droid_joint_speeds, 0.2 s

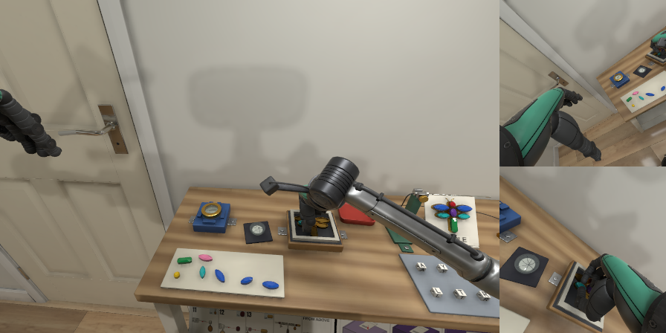R joints 67 33 -58 102 33 -86 56, 586 -91 29, 0 -1 -100, 100 -3 0, 1, tips 18 34 107, 19 56 109, 7 43 67, -10 41 60, -21 40 55. L joints 106 89 -49 131 95 -97 42, 380 300 297, 0 0 -100, -100 0 0, 96, tips 15 12 123, 21 -106 124, 4 -106 125, -13 -107 122, -28 -104 102. Torso joints 187. Base. Camera 182 7 434, 85 7 -52, 7 -100 -1

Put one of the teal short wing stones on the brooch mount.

[-0.01, 0.00, 0.00, 0.00, 0.00, 0.01, 0.00, 1.00, -0.001, -0.006, 0.006, -0.002, 0.007, 0.006, 0.000, 0.000, 0.000, 0.000, 0.000, 0.000, 0.000, 0.000, 0.000, 0.00, 0.00, 0.00, 0.00, 0.00, 0.00, 0.00, 0.00, 0.000, 0.000, 0.000, 0.000, 0.000, 0.000, 0.000, 0.000, 0.000, 0.000, 0.000, 0.000, 0.000, 0.000, 0.000, 0.000, 0.000, 0.000, 0.00]
